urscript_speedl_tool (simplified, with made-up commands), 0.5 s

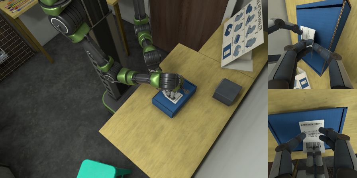R 105 981 522, 0 100 0, -69 0 -72, 34, tips 0 -26 146, 12 25 147, -12 25 147. L 58 988 567, 49 73 -47, -52 68 51, 0, tips 0 8 145, 12 -6 146, -12 -5 146. Base. Camera 1913, -12 86 50, 99 14 0

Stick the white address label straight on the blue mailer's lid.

right: speedl(in_tool([0.000, 0.000, 0.000, 0.00, 0.00, 0.00]), a=5)
right: rq_move(187)
right: set_thumb([0.000, 0.000, 0.000])
right: set_index([0.000, 0.000, 0.000])
right: set_middle([0.000, 0.000, 0.000])
left: speedl(in_tool([0.000, -0.004, 0.010, 0.00, 0.00, 0.00]), a=5)
left: rq_move(254)
left: set_thumb([0.000, 0.000, 0.000])
left: set_index([0.000, 0.000, 0.000])
left: set_middle([0.000, 0.000, 0.000])
set_base([0.000, 0.000, 0.000])
